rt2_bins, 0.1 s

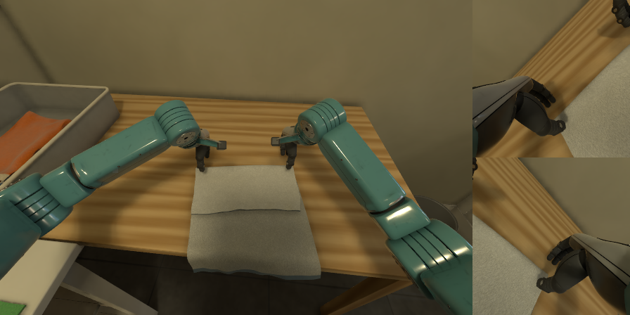R 627 -98 51, -6 -1 -100, 99 12 -6, 42, tips 15 18 125, 21 75 125, 4 75 125. L 592 146 51, -6 0 -100, -100 -6 6, 42, tips 15 -18 124, 21 -75 125, 4 -75 125. Base. Head 6 46. Camera 186 8 495, 69 7 -72, 10 -99 0

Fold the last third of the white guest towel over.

0 127 128 123 128 128 128 142 128 128 128 128 128 128 128 128 128 128 128 123 128 128 128 143 128 128 128 128 128 128 128 128 128 128 128 128 128 128
